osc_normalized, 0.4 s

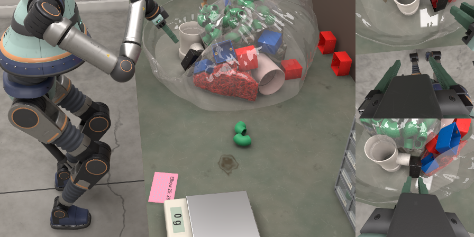R 489 -29 183, 55 11 -83, 19 -98 0, 18. L 365 116 266, -1 -1 -100, 0 -100 1, 80. Camera 319 -1675 1130, 8 77 -63, 99 -12 -1

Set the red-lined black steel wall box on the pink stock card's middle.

[0.216, 0.021, -0.102, -0.002, 0.099, 0.017, -0.58, 0.000, 0.000, 0.000, 0.000, 0.000, 0.000, -1.00]
